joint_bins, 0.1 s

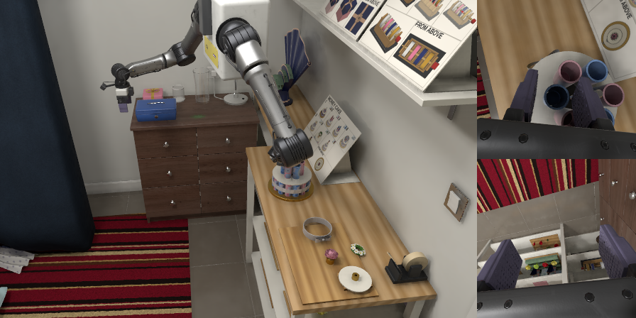R joints 9 47 -19 91 -132 86 28, 432 -446 241, 0 0 -100, -24 -97 0, 94. L joints -19 47 -92 106 28 -21 116, -198 116 160, -43 -64 -64, -83 56 0, 44. Torso joints 704. Base. Camera 434 1455 1098, -25 -80 -54, -95 30 0

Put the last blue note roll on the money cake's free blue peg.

129 128 128 128 128 128 128 255 128 128 128 128 128 128 128 121 128 128 128 128
